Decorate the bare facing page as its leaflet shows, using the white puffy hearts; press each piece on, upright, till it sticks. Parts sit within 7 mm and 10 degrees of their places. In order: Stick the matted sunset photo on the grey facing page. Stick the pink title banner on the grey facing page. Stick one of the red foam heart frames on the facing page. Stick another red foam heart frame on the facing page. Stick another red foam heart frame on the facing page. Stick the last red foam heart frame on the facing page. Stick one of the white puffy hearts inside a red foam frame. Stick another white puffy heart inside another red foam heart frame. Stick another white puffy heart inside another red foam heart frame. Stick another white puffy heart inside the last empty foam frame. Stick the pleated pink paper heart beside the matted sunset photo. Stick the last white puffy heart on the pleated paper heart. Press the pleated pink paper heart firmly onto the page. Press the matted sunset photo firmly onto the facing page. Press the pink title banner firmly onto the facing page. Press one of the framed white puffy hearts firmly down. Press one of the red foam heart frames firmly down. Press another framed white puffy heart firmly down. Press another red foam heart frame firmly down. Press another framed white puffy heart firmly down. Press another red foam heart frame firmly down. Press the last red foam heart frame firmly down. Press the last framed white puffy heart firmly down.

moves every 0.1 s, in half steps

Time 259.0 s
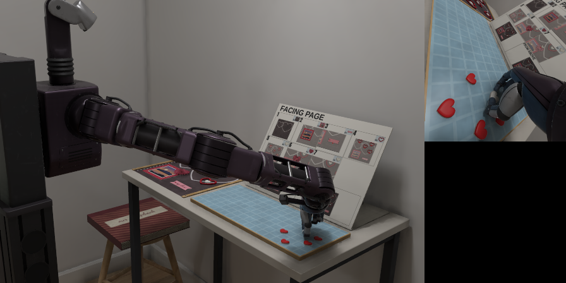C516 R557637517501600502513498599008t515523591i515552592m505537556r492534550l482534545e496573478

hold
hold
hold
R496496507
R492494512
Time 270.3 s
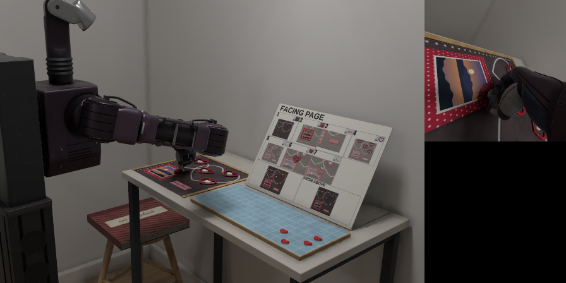C516 R470638637501600503517497599000t514528591i516542591m505537562r492534555l482533550e495585552

Rt501505500
Rt501505500
Rt501505500
hold
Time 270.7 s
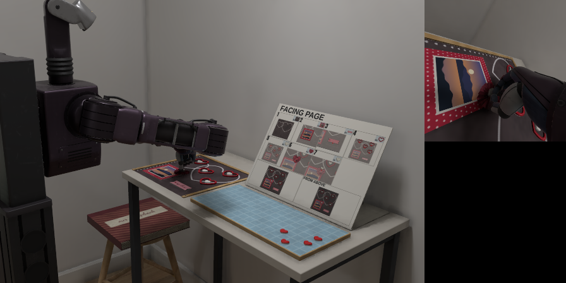C516 R470638637501600503517497599000t514531591i516542591m505537562r492534555l482533550e495585552

Rt501505500
R499506501t500489500i497517501
R500502500t500482500i496524499
R500496500t500479501i496526499
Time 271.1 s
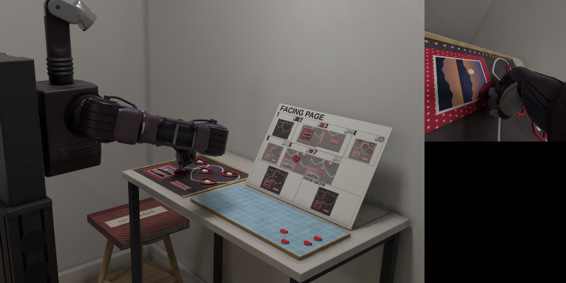C516 R470638637501600502517498599014t514520591i514558591m505537562r492534555l482533550e495585552

R500488500t500491499i497519498
R497480500t500500499i500501500
R497474500t500504499i501494501
R497474500t500503500i501492502e504478504
